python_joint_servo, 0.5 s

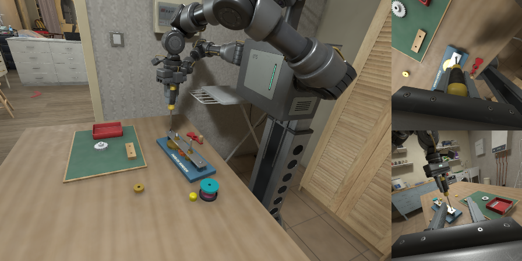R joints 93 77 -123 126 18 17 -108, 476 -236 216, 45 89 -4, 89 -45 0, 46. L joints 120 -6 -111 84 -70 32 115, 510 -24 202, 0 0 -100, -91 -42 -1, 29. Torso joints 706. Base. Camera 673 699 462, -32 -82 -47, -94 32 8
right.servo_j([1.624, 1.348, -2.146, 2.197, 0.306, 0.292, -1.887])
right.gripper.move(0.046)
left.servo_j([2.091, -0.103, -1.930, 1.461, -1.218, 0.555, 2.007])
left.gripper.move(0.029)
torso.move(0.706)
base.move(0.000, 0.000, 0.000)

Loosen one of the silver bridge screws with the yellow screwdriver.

right.servo_j([1.625, 1.347, -2.146, 2.195, 0.306, 0.293, -1.885])
left.servo_j([2.066, -0.101, -1.910, 1.441, -1.243, 0.543, 2.619])
left.gripper.move(0.000)
